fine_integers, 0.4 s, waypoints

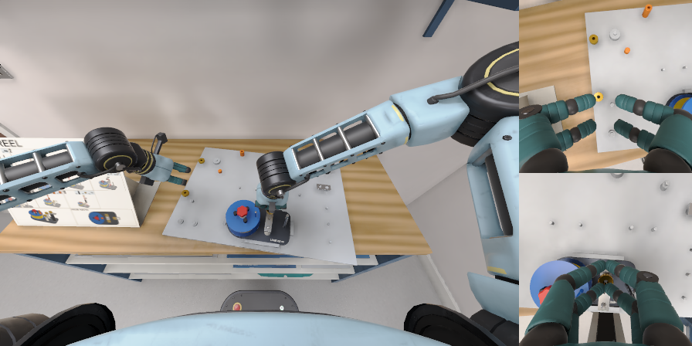R 394 -34 104, 26 -2 -97, -7 -100 0, 0, tips 19 -6 130, 19 7 130, -19 5 130, -19 -8 130. L 464 265 145, 41 -11 -90, -25 -97 0, 21, tips 19 18 109, 19 -18 109, -19 -19 109, -19 19 109. Base. Head 0 52. Camera 129 2 582, 62 0 -78, 0 -100 0
39428,-3412,10418,31011,-1137,4104,0,1856,-608,13023,1857,694,13032,-1857,529,12966,-1857,-812,12968,46370,26543,14490,29852,-3864,6723,2053,1853,1824,10886,1857,-1848,10920,-1857,-1898,10892,-1857,1859,10904,0,0,0,14,8990

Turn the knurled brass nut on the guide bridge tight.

38826,-2219,10417,28792,15066,3853,0,1856,-473,12967,1857,326,12894,-1857,129,12866,-1857,-519,12868,46362,26561,14477,29861,-3861,6722,2058,1853,1826,10881,1857,-1862,10857,-1857,-1903,10883,-1857,1849,10914,2,7,3,9,8989
